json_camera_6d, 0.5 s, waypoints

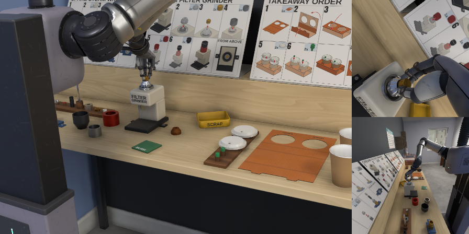R -107 -141 1614, 4 94 34, 36 -33 87, 11, tips 13 27 104, 20 49 106, 5 51 105, -8 34 51. Base. Camera 603, -5 -94 -35
{"arm": {"position": [-0.107, -0.141, 1.614], "rotation": [-0.933, -0.084, 0.349, 0.356, -0.335, 0.872], "gripper": 0.011, "thumb": [0.013, 0.027, 0.104], "index": [0.020, 0.049, 0.106], "middle": [0.005, 0.051, 0.105], "ring": [-0.008, 0.034, 0.051]}, "base": [0.000, 0.000, 0.000]}

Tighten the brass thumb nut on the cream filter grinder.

{"arm": {"position": [-0.107, -0.142, 1.614], "rotation": [0.081, -0.353, 0.932, 0.996, -0.015, -0.092], "gripper": 0.000, "thumb": [0.015, 0.043, 0.099], "index": [0.018, 0.041, 0.103], "middle": [0.004, 0.044, 0.102], "ring": [-0.008, 0.035, 0.048]}, "base": [0.000, 0.001, 0.001]}
